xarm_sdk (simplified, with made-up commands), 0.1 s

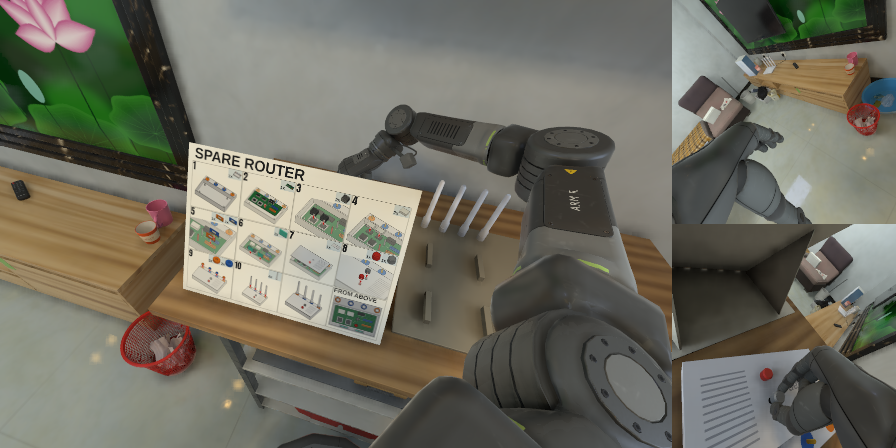R 497 -459 71, 0 0 -100, 52 85 0, 5, tips 15 32 124, 15 60 125, 7 45 63, -10 43 56, -22 42 50. L 297 418 327, 0 0 -100, -98 -17 0, 96, tips 15 12 123, 21 -106 124, 4 -106 125, -13 -107 122, -28 -104 102. Base. Head -39 40. Camera 112 -54 529, 52 -48 -71, -63 -77 7
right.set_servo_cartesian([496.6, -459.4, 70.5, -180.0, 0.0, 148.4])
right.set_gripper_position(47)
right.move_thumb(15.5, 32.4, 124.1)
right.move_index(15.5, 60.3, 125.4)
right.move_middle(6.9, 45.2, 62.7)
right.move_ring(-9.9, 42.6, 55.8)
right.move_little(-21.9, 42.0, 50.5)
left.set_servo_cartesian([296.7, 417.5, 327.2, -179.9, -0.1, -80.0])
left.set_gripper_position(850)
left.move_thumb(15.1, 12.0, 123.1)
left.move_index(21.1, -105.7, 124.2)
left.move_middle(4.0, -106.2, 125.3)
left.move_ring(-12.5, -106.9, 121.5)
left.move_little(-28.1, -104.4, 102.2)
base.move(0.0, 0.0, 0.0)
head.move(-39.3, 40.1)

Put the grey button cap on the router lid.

right.set_servo_cartesian([496.9, -459.8, 64.8, -180.0, 0.0, 148.5])
right.set_gripper_position(0)
right.move_thumb(16.9, 43.3, 121.1)
right.move_index(16.6, 50.4, 122.1)
right.move_middle(6.8, 45.3, 62.7)
right.move_ring(-10.1, 42.8, 55.7)
right.move_little(-21.4, 41.6, 50.6)
left.set_servo_cartesian([296.7, 417.3, 327.2, -179.9, -0.1, -80.0])
